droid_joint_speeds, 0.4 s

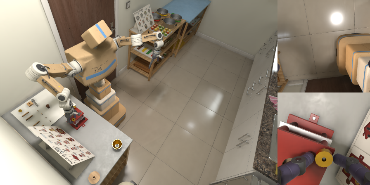R joints -9 134 -14 127 -43 19 -161, 256 -477 143, 0 0 -100, 41 -91 0, 27, tips 0 -22 146, 0 21 146. L joints 127 -13 104 93 84 34 -77, 385 415 254, 0 0 -100, 0 -100 0, 126, tips 0 75 146, 0 -74 147. Torso joints 493. Base. Camera 933 -660 1305, -32 52 -79, 77 63 10

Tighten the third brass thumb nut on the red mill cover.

[-0.01, -0.01, 0.01, -0.01, -0.02, 0.00, 0.17, 0.87, 0.000, 0.013, 0.000, 0.000, -0.013, 0.000, 0.00, 0.00, 0.00, 0.00, 0.00, 0.00, 0.00, 0.00, 0.000, 0.000, 0.000, 0.000, 0.000, 0.000, 0.000, 0.000, 0.000, 0.000]
